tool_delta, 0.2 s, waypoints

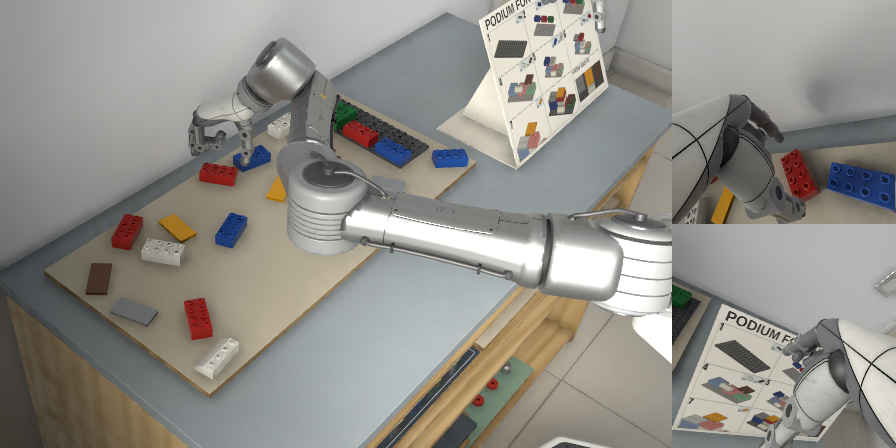R 491 680 1388, 0 100 0, -54 0 84, 104, tips 9 -10 133, 25 112 135, 7 113 135, -11 113 131. L -126 912 1198, 0 100 0, 99 0 -16, 50, tips 11 -5 133, 16 -96 135, 7 -47 80, -11 -43 71. Base. Camera 979, 6 66 75, 100 -9 0

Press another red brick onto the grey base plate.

R500500500500500500500 L496497506500500498501t500500500i500500500m500500500r500500500 B500500500
